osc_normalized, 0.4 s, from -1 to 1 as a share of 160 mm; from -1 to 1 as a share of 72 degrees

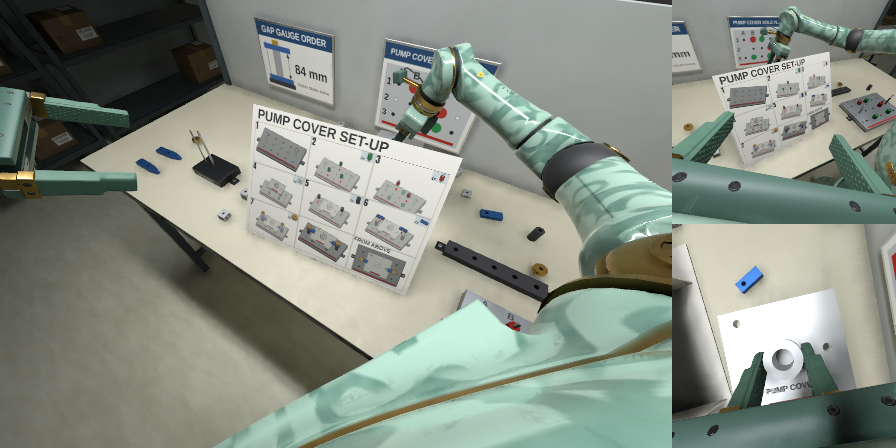R 565 -423 980, 30 21 -93, 56 -83 0, 40. L 470 88 1199, 5 -90 -44, -100 -1 -9, 110. Base. Camera 124 -33 1391, 53 -26 -80, -44 -90 0

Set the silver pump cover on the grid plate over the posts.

[-0.001, -0.001, 0.031, 0.000, 0.000, 0.000, 1.00, 0.000, 0.000, 0.000, 0.000, 0.000, 0.000, -1.00, 0.000, 0.000, 0.000]
